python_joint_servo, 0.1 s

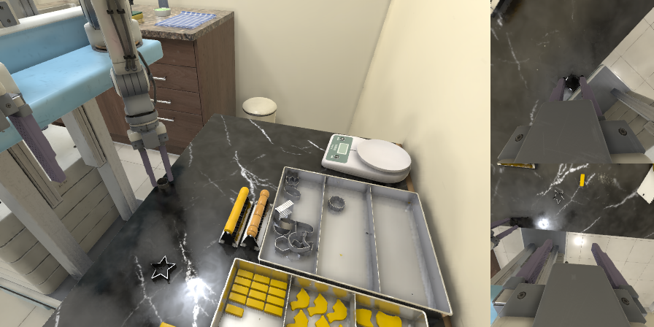R joints 27 4 136 0 40 -27, 524 -310 243, 0 0 -100, 0 -100 0, 80. L joints -47 50 142 2 -28 2, 498 -44 22, 20 -19 -96, -68 -73 0, 30. Torso joints 723. Camera 836 -427 473, -22 73 -65, 96 29 1
right.servo_j([0.474, 0.077, 2.372, 0.000, 0.692, -0.474])
right.gripper.move(0.080)
left.servo_j([-0.818, 0.870, 2.481, 0.028, -0.492, 0.038])
left.gripper.move(0.030)
torso.move(0.723)

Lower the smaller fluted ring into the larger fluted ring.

left.servo_j([-0.791, 0.734, 2.501, 0.036, -0.376, 0.029])
left.gripper.move(0.026)
